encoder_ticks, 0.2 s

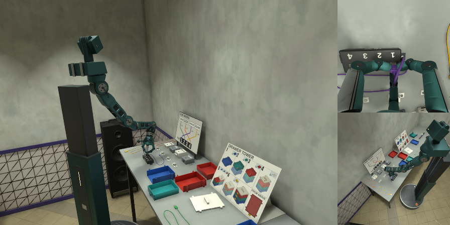R joints 12 27 49 -17 -111 -45, 428 -80 43, -5 19 -98, 89 46 4, 10, tips 0 -15 138, 14 8 138, -7 4 134. Torso joints 822. Base. Camera -968 -1318 825, 79 56 -23, 56 -82 -6
2187,2358,2605,1852,783,1534,10,0,-15,138,14,8,138,-7,4,134,822,0,0,2048

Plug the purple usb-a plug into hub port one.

2188,2368,2585,1852,793,1537,0,0,-9,134,6,3,133,-6,3,133,822,0,0,2048
